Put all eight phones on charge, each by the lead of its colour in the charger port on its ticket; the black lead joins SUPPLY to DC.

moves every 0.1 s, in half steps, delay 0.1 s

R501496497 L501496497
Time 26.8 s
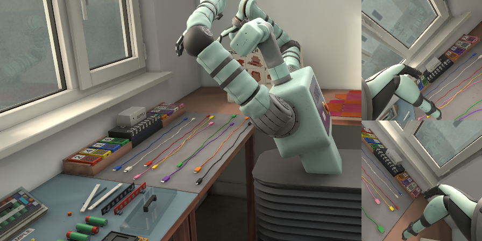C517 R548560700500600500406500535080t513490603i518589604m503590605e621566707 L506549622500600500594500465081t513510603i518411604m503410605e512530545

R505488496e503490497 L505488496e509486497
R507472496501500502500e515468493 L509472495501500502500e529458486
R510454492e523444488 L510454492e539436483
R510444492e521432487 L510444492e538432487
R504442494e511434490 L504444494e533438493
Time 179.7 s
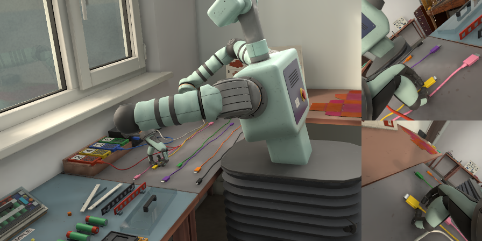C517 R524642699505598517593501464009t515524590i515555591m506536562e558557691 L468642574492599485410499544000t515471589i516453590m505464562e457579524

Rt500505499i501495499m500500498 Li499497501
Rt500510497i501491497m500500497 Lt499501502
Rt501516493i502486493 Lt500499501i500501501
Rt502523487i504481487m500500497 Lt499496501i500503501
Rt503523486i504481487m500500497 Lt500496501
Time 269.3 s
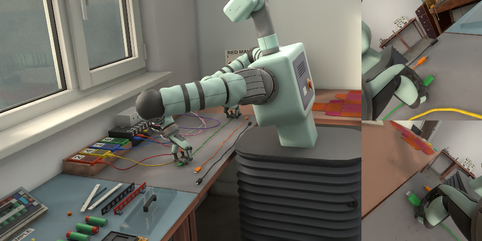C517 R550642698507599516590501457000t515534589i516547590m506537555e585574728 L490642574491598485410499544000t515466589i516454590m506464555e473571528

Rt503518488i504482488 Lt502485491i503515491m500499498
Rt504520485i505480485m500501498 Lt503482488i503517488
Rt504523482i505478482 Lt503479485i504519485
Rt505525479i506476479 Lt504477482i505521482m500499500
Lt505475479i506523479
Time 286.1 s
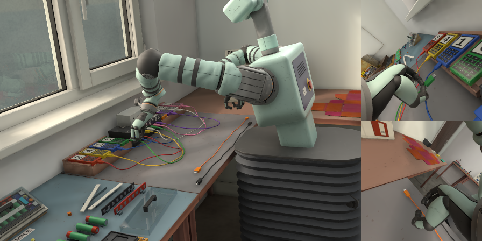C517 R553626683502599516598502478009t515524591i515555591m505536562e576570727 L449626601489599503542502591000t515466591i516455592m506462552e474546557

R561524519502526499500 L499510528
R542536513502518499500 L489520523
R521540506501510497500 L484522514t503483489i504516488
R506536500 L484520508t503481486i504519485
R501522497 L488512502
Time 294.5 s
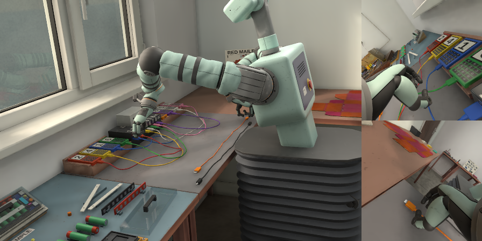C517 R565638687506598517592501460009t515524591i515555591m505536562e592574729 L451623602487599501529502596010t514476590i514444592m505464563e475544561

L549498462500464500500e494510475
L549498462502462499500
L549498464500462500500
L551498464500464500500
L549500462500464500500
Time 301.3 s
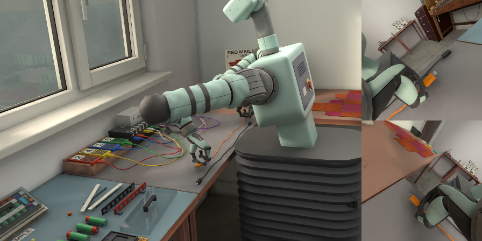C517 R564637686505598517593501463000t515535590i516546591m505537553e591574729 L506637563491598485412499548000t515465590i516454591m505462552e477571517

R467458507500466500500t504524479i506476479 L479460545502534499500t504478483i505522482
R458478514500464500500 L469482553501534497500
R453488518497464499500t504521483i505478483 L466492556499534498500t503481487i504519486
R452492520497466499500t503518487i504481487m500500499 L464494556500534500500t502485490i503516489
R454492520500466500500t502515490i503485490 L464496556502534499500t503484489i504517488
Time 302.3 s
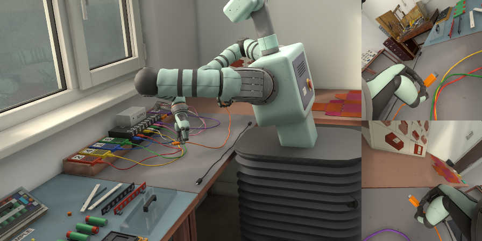C517 R540626694495599513596501528000t515534591i516545592m505538552e571560725 L489628592487599494458500591000t515466591i516455592m505462552e471558553

R453492518498466501500t504521485i505480484 L464494556503534501500t506472474i507526473
R453492518498464501500t503518488i504483487 L464496556502534499500
R454490520500464500500t504520485i505480484 L464496555502534499500
R452490520500466500500t504523482i505478481 L464494555502536499500
R451492519500466500500t505525479i506476478 L464494555500536500500
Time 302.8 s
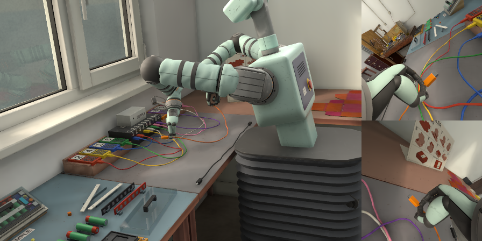C517 R526625700492599510582500558000t515534591i516545592m505538552e564554721 L478628609487599499491500600000t515465591i516454592m505462552e475552569

R453492518500466500500t506527476i507475475 L464496556500534500500
R454490520500464500500t506527474i507474473 L464496556502534499500
R454492520500466500500 L464498555502534499500
R457494517500472500500t506527474 L460506549502530499500
R463496515500478500500 L461516541502524499500
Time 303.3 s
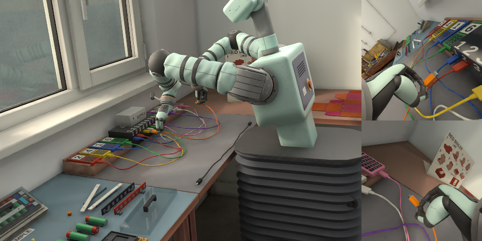C517 R513623706491599506558500581000t515535591i516546592m505538552e560551719 L468627625489599502524501597000t515465591i516454592m505462552e481550582

R473498509500486500500t505526476i507474475 L469522527
R486500503t504523480i506476479 L477522512501504502500
R496500499t504520484i505479483m500500498 L486514503
R500498500t503517488i504482487 L496506499t506474475i507526474
Rt502515490i503484489m500500499 L499500498t505476480i506524479m500499499
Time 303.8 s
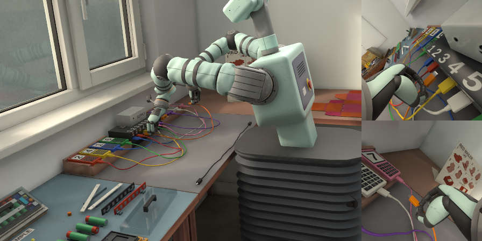C517 R506624709491599505549500587000t515535591i516546593m505538552e558551718 L460632632490599503535501594000t515465591i516454592m505462552e484555589

R501496497i504484488m500500501 Lt504480484i505521483m500499498
L501498497t503483488i504518487
Lt503485490i504516489
Lm500500501
hold
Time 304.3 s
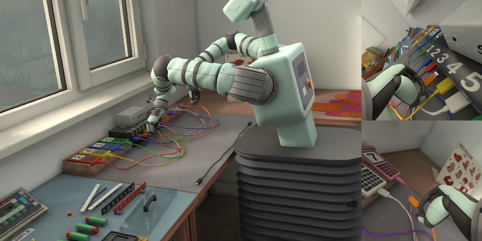C517 R506624709491599505549500587000t514534591i515546593m505538551e558551718 L459633633489599503535501594000t515465591i515454593m505461551e484556589

hold
L503496495
hold
hold
hold
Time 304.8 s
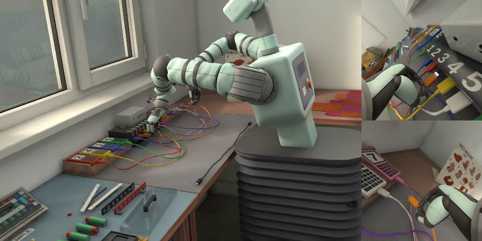C517 R506624709491599505549500587000t514534591i515546593m505538552e558551718 L460633632489599503535500594000t514466591i515454593m505461552e484555588

hold
hold
hold
hold
hold
hold
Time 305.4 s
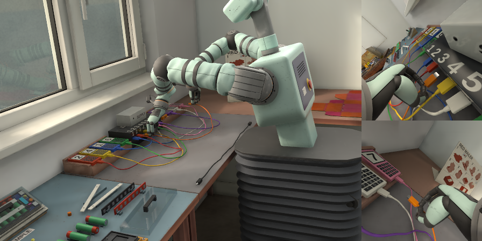C517 R506624709491599505549500587000t514534591i515546593m505538552e558551718 L460633632489599503535500594000t514466591i515454593m505461552e484555588

hold
hold
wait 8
L494496500504510505500
L488494502505518509500
L488494502503514508500
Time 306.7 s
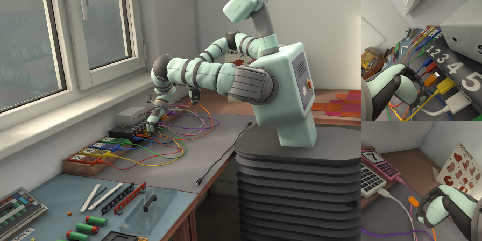C517 R506624709491599505549500587000t514534591i515546593m505538552e558551718 L459633633488599505537500593000t514466591i515454593m505461552e483555588

L492496503
L494498502
L494498500
L496496499
hold
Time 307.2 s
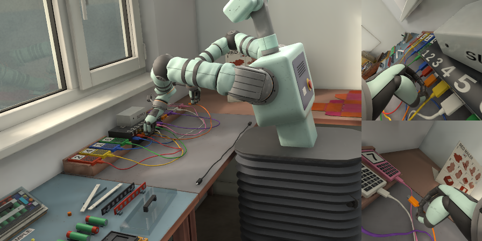C517 R506624709491599505549500587000t514534591i515546593m505538552e558551718 L456632634485599506543500590000t514466591i515454593m505461552e483555588

Lt504481487i505519485m500501501
Lt504479484i505521482
Lt505476481i506523479
Lt506474478i507525476
Lt507473474i508527472
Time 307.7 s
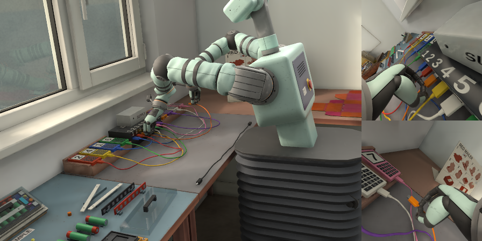C517 R506624709491599505549500587000t514534591i515546593m505538552e558551718 L456632634485599507543500590000t514466591i515454593m505462553e483555588

Lt507472473i508527471
hold
L494496500
L491496503
L489494504
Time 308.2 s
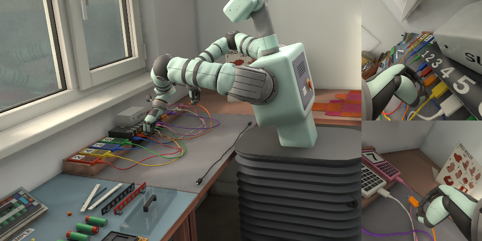C517 R506624709491599505549500587000t514534591i515546593m505538552e558551718 L456632634485599506543500590000t514464591i515454593m505462553e484555588

L487496504
L485498505
L485498505
L484498503
hold
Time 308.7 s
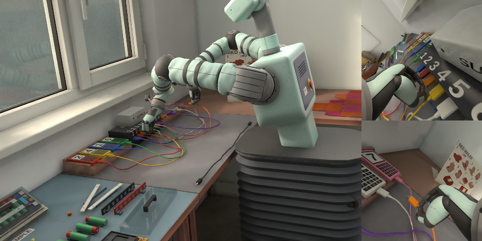C517 R507624709490599505549500587000t514534591i515546593m505538552e558551717 L454632635485599506542500591000t512464591i515453594m505462553e484556589

hold
hold
hold
L495498497t508476477i507527473m500500501
L503498495t505488490i504516486m500501504
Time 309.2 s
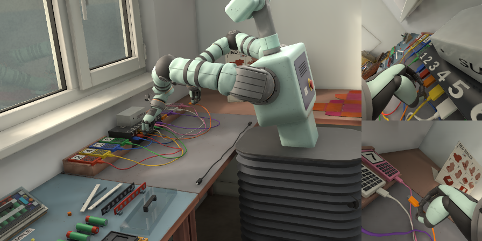C517 R507624709490599505549500587000t514534591i515546593m505538552e558551717 L454632635485599506542500591000t512464590i515452594m505462553e484556589

L504500494t503504499i501499496m500501507
Lt502512501i499492498m500499506
L503494497t502514502i499491499m500500505
L505488496t501513502i498491501m500500502
L512472492t501506500i499494500m500500502e496490489
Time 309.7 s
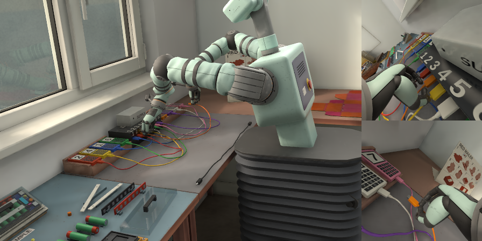C517 R506624709491599505549500587000t514534591i515546593m505538552e558551718 L455632635485599507543500590008t515475591i515446591m505463560e484555588

R499496496e496510499 L520456485502498499500t500500499i500499500m500500502
R494498489 L530458464502488499500i500502500
R492500484 L538470443500476500500
R489498479500498500500 L540486430500468500500
R485498475 L540498425499464498500t500499500
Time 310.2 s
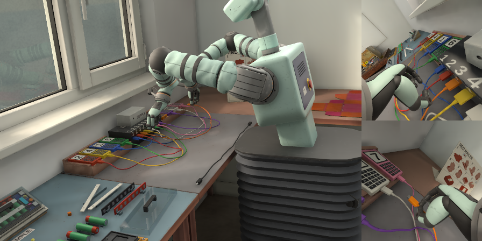C517 R505624707491599505549500587000t514534591i515546593m505538552e557552717 L462623626484599506532499595010t515477590i514445592m505463562e481548581

R485498475501498502500 L540502423499462498500
R485498475 L540500423500462500500
R486498477 L541500423498462501500
R486498477500498500500 L541502423499462498500
R486498477 L540502425499464498500
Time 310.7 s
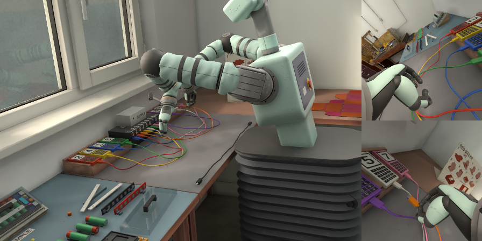C517 R500625701490599505547500588000t514534591i515546593m505538552e552553714 L473624605482598501497499600009t515476590i514445592m505463562e476547567

R486498477500498500500 L540502425499464498500
R486498477 L540502425499462498500
R486498477 L540502423497462499500
R488500477500498500500 L542502425497462499500
R488500477 L542502425500462500500
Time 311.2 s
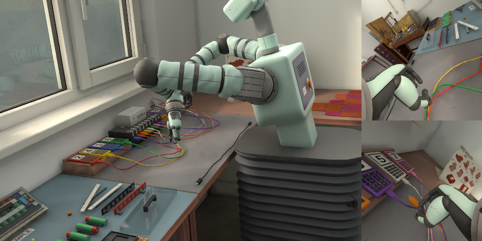C517 R496625695490599505546500589000t514534591i515546593m505538552e546553709 L483625584484599495464499593009t515476590i514445592m505463562e472551548

R486498477501498502500 L540500425500464500500
R486498477 L540500425499464498500
R487498479500498500500 L540502425499462498500
R487498479500498500500 L539502428498462501500
R487500479 L541500427498464501500
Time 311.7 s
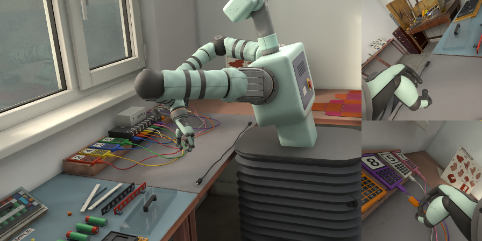C517 R491626688490599505544500590000t514534591i515546593m505538552e540554704 L495626561486598490431498572009t515476590i514445592m505463562e477556519

R487500479 L541500427500464500500
R487500479501498502500 L541504427499464498500
R485502480 L538508430499466498500
R479510488500498500500 L531522443498472501500
R476518498 L524536458498480501500
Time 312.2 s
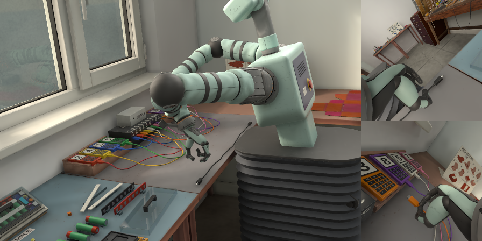C517 R486627683490599505544500590000t514534591i515546593m505538552e537556700 L504628544490599486413498549009t515476590i514445592m505463562e488555500

R479522505t503517488i504482487m500500501 L512540479499488498500
R484520508i504483487 L505536496500496500500
R490512508t503516489i504484488 L503524501
R497504503 L503510501
hold
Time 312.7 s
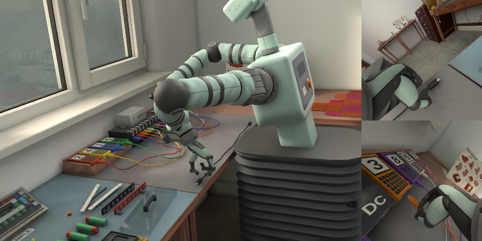C517 R481632684490599505543500590000t514534591i515546593m505538552e533560696 L506638539491598485409498542009t515476590i514445592m505463562e491558496

hold
hold
hold
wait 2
R504498505e501510504 L503496503
hold
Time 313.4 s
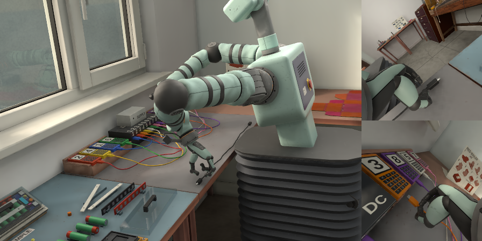C517 R481633684490599505543500590000t514534591i515546593m505538552e533560696 L506638539491598485410498543009t515476590i514445592m505463562e491559496

hold
hold
L503498501
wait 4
R499494503
R493492504
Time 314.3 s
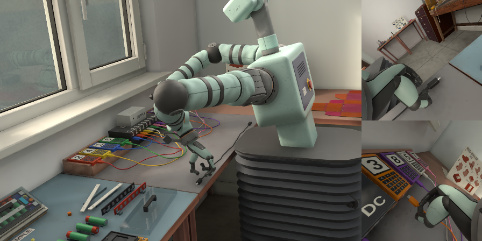C517 R481633685490599505543500590000t514534591i515546593m505538552e534561697 L506638540491598485410498543009t515476590i514445592m505463562e490559497

R491494505
R493496504
R495496504
R497496503
Rt504519486i505481485
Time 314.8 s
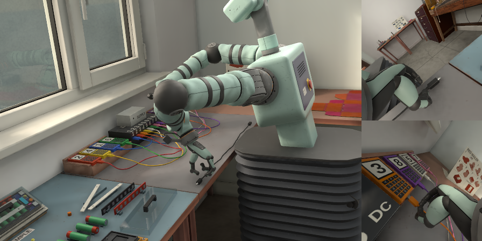C517 R479632686490599505543500590000t514534591i515546593m505538552e533561696 L506638540491598485410498543009t515476590i514445592m505463562e490559497

R499498503t504521484i505479483
Rt505523481i506477479
Rt506525478i507475476
Rt507527475i508474473
Rt507528473i508473471
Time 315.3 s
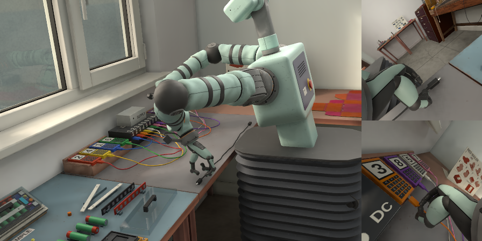C517 R479632686490599505543500590000t514535591i515546593m505538552e533561696 L507638540491598485410498543009t515476590i514445592m505463562e490559497

hold
hold
R496496506
R491496510
R489496510
R486496509
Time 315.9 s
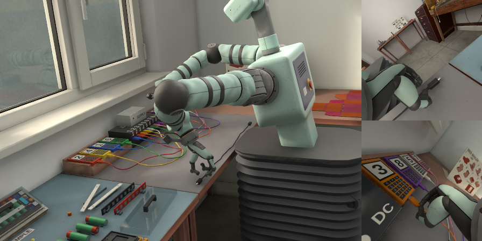C517 R478632686490599505543500590000t513536591i515547593m505538552e532561695 L507638540491598485410498543009t515476590i514445592m505463562e490559497

R488498508
hold
R492498507
hold
hold
R499498503t508524477i507473474m500499501
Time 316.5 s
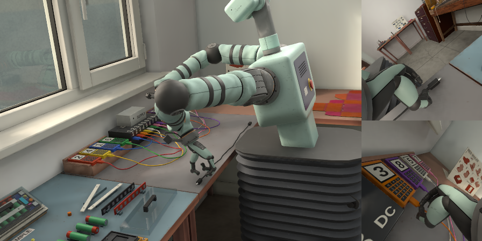C517 R477632686490599505543500590000t512536591i515547593m505538552e532562695 L507638540491598485410498543009t515476590i514445592m505463562e490559497

R504498501t505512489i504484487m500499504
R504498501t503496499i501501496m500499506
Rt502488500i499508498m500499508
R504492501t502487501i499510499
R508486499m500500504
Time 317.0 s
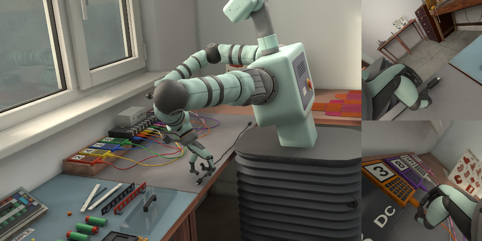C517 R477632686490599505543500590001t514530590i515550591m505537559e532561695 L506638540491598485410498543009t515476590i514445592m505463562e490559497

R517466494500502500500t500496500i499503501
R528450490500506500500
R551458487500516500500i500499500
R566476484500530500500t500501500
R572488482500536500500
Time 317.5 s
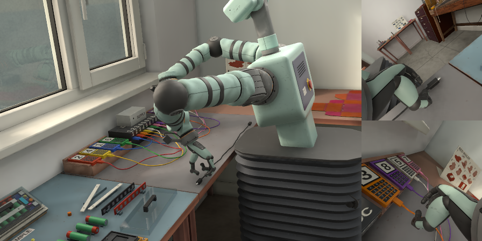C517 R486623684490599506551500586010t515523590i514556592m505537562e535554698 L506638540491598485410498543009t515476590i514445592m505463562e490559497

R572494482500538500500
R573498484500538500500
R573498484500538500500
R573498484500538500500
R573498484500538500500
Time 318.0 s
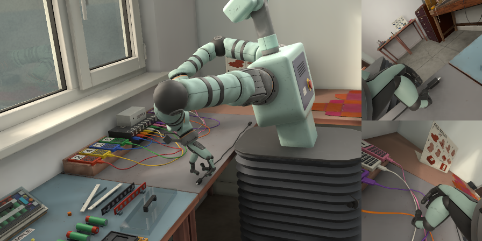C517 R505622679491599510578501563009t515524591i514555591m505537562e540555704 L506638540491598485410498543009t515476590i514445592m505463562e490559497

R572500482500540500500
R572502482502540499500
R573502484501538497500e525524525
R571502485499538498500e530524526
R572502482500538500500
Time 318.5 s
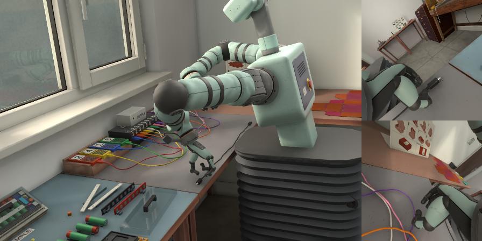C517 R524623674495599514595501532009t515524591i514555591m505537562e547561712 L506638540491598485410498543009t515476590i514445592m505463562e490559497

R572504482500538500500
R573506484500540500500
R573506484501540497500
R572506482501538497500
R570506483500538500500
